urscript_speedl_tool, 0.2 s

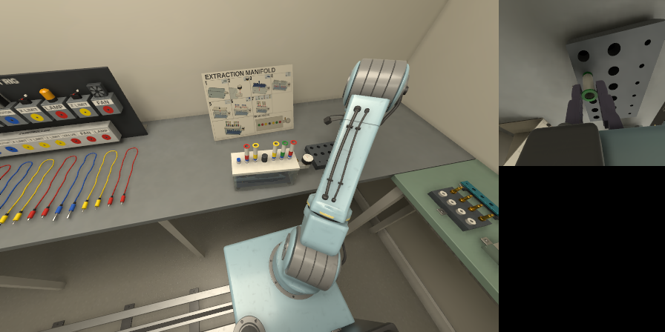R 418 539 596, 0 100 0, 21 0 -98, 20. Base. Head -15 52. Camera 608, 0 79 62, 100 0 0

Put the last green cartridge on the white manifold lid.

speedl(in_tool([0.000, 0.000, -0.055, 0.00, 0.00, 0.00]), a=5)
rq_move(255)
set_base([0.000, 0.000, 0.00])
set_head([0.00, 0.00])
